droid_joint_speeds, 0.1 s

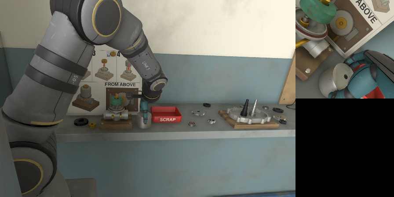R joints 73 22 32 110 32 27 -70, 436 -254 36, 0 0 -100, 100 -2 0, 54, tips 12 5 105, 20 72 105, 5 72 105. Torso joints 486. Base. Camera -227 -163 376, 92 -14 -36, -13 -99 6

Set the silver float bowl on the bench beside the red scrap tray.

[-0.15, -0.32, -0.12, 0.04, -0.06, 0.07, 0.48, 0.30, 0.002, -0.010, 0.000, 0.001, 0.014, 0.000, 0.000, 0.013, 0.001, 0.000, 0.000, 0.000, 0.00]
